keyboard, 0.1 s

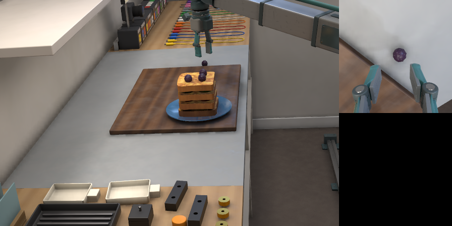R 68 627 2048, 0 100 0, 79 0 62, 40. Base. Camera 1538, -4 39 92, 100 10 0

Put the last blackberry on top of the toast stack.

-
